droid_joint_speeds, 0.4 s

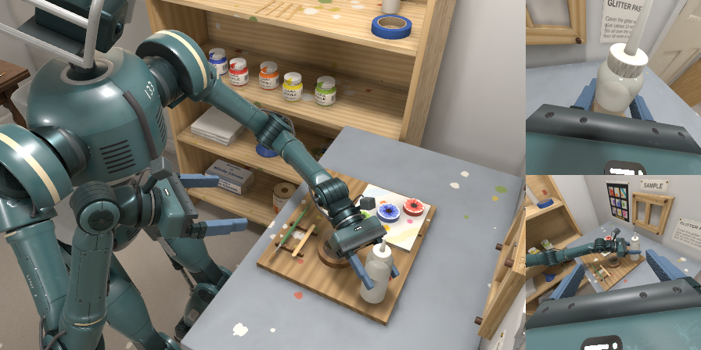R joints 39 23 -7 139 -113 91 5, 398 -78 1170, 51 77 -38, 84 -54 3, 110. L joints 37 28 -44 87 -144 28 8, 645 92 922, 79 -50 -35, -53 -85 0, 52. Torso joints 409. Base. Camera 753 -503 1726, -40 62 -67, 85 52 -3

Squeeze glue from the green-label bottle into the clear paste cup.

[0.00, 0.00, 0.00, 0.00, 0.00, 0.00, 0.00, 0.00, -0.08, 0.01, 0.22, 0.41, 0.12, 0.44, 0.50, 0.55, 0.000, 0.000, 0.000, 0.000]
